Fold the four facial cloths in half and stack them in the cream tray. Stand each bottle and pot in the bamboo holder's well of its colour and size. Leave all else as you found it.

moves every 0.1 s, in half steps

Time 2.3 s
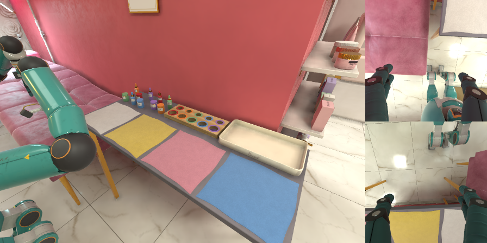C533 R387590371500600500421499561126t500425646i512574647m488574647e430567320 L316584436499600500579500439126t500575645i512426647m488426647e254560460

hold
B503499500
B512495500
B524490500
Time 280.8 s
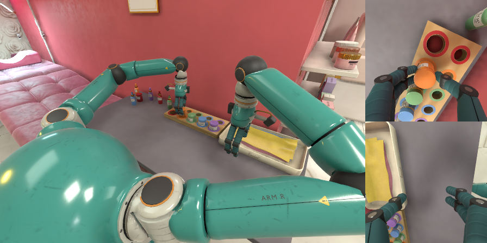C533 R539588351506600507438509422079t500451646i512547646m488547647e562556282 L492609440500600500530500595032t500524645i512475646m488475647e418559439

L500510500
L500510500
L500508500
L500508500
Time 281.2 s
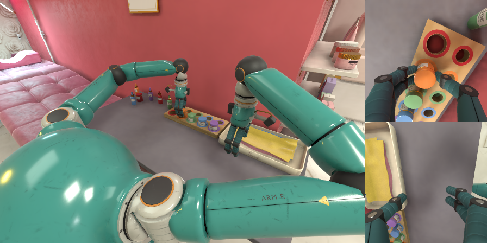C533 R539588351506600507438509422079t500451646i512547646m488547647e562556282 L492611440500600500530500595032t500524645i512475646m488475647e417560439

L500508500
L500506500
L500504500
hold
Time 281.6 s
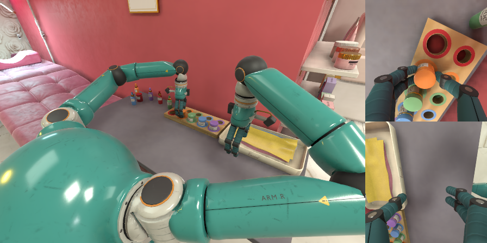C533 R539588351506600507438509422079t500451646i512547646m488547647e562556282 L492612440500600500530500595032t500524645i512475646m488475647e417561440

hold
Lt500493498i500505499m500506498
Lt500498500i500502500m500502500
Lt500501500i500499500m500499500
Lt500502500i500498500m500498500
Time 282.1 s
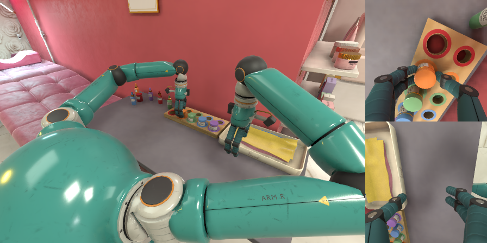C533 R539588351506600507438509422079t500451646i512547646m488547647e562556282 L492612440500600500530500595034t500526646i512475646m488475647e417561440

Lt500503500i500496500m500496500
Lt500504500i500495500m500495500
Lt500507500i500494500m500494500
hold
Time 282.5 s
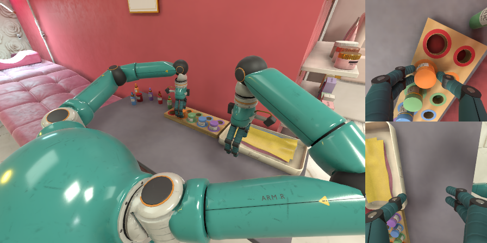C533 R539588351506600507438509422079t500451646i512547646m488547647e562556282 L492612440500600500530500595041t500529646i512471646m488470647e417561440

hold
hold
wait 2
L500494500
L500486500
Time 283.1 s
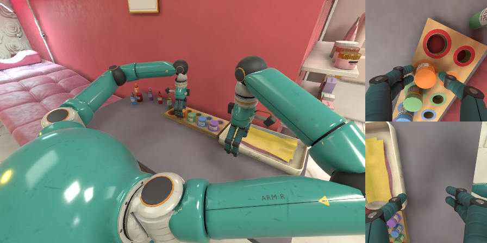C533 R539588351506600507438509422079t500451646i512547646m488547647e562556282 L492612440500600500530500595049t500534646i512467646m488467647e417561439

L501476498
L501472498
L500466500
L499460502
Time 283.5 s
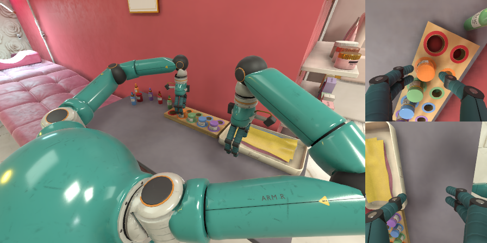C533 R539588351506600507438509422079t500451646i512547646m488547647e562556282 L492607439500600500530500595049t500534646i512467646m488467647e418558439

L495454502
L490452507
L478456521499498502500
L464468532499494502500e469480501
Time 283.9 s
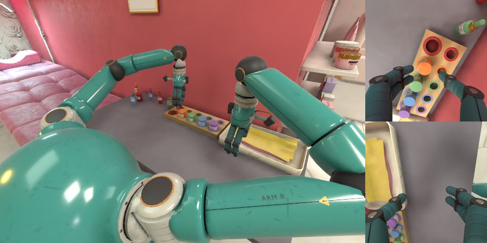C533 R539588351506600507438509422079t500451646i512547646m488547647e562556282 L491597441500600500530500595049t500534646i512467646m488467647e417554438

L452482540500490500500
L446492544500484500500
L444500547500480500500
L446502548500476500500
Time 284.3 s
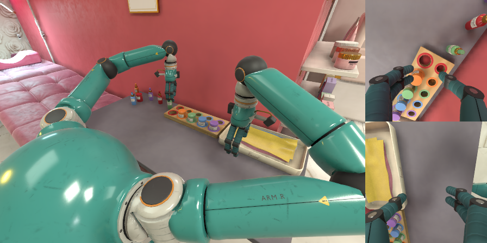C533 R539588351506600507438509422079t500451646i512547646m488547647e562556282 L479593451500600500519500598049t500534646i512467646m488467647e407553440

L444500547500472500500
L444500547500470500500
L443500549500466500500
L443500549500464500500
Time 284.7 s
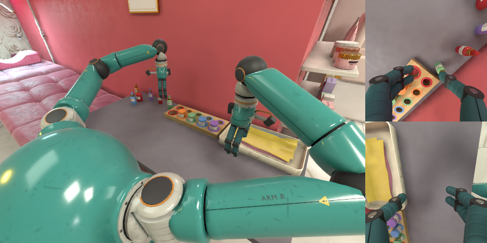C533 R539588351506600507438509422079t500451646i512547646m488547647e562556282 L467593461500600500497500600049t500534646i512467646m488467647e397554441

L444500547500464500500
L445500546500464500500
L445500546500464500500
L444500547499466502500
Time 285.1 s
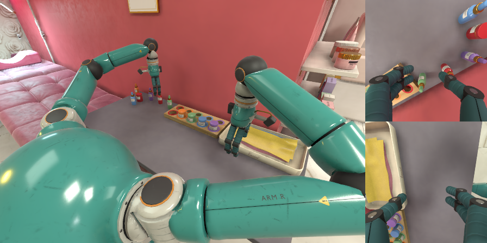C533 R539588351506600507438509422079t500451646i512547646m488547647e562556282 L456593470501600499473501596049t500534646i512467646m488467647e389555441

L443500549501466503500
L444500547502468501500
L444500547500470500500e476496496
L444500547500474500500
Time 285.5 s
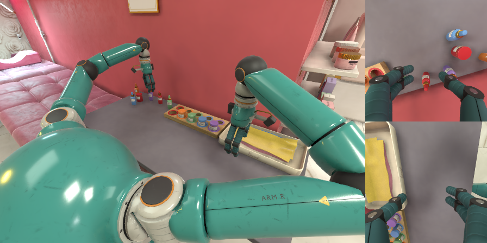C533 R539588351506600507438509422079t500451646i512547646m488547647e562556282 L444593481500600500450500587049t500534646i512467646m488467647e383555441

L445500546500478500500
L445502546500482500500
L444502547502488501500
L447504546502492501500
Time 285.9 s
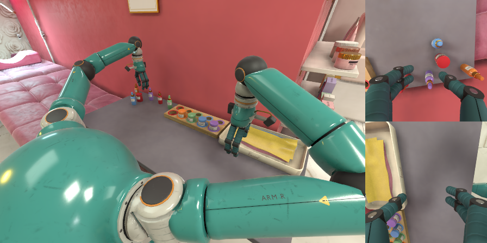C533 R539588351506600507438509422079t500451646i512547646m488547647e562556282 L432593491501600499437501578049t500534646i512467646m488467647e380555441

L454518541
L461532533
L476544520
L490550509
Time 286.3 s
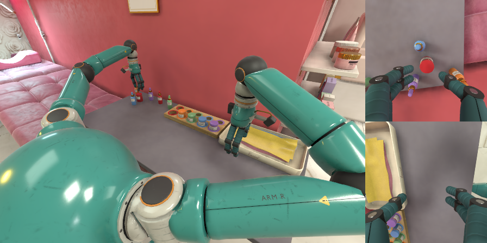C533 R539588351506600507438509422079t500451646i512547646m488547647e562556282 L422600499501600500435501576049t500534646i512467646m488467647e378558441

L497548503
L499542502
L502536501
L500530500
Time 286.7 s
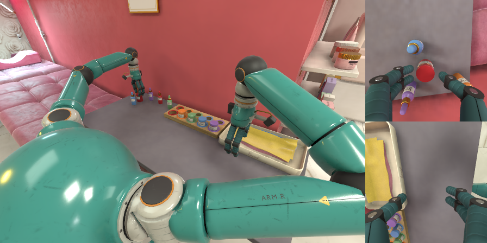C533 R539588351506600507438509422079t500451646i512547646m488547647e562556282 L422609500500600500435500576049t500534646i512467646m488467647e376562442

L500524500
L500518500
L500510500
hold
